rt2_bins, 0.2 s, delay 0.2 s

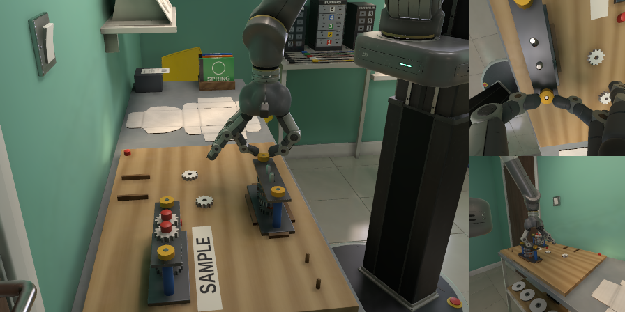R 485 -5 119, 0 0 -100, 79 -61 -1, 19, tips 0 -23 158, 30 115 164, 0 20 160, -30 115 165. Base. Camera 1016 761 555, -46 -78 -43, -86 51 0

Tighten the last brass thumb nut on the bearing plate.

0 128 128 128 126 128 44 248 128 128 128 128 124 131 128 128 128 128 124 131 128 128 128
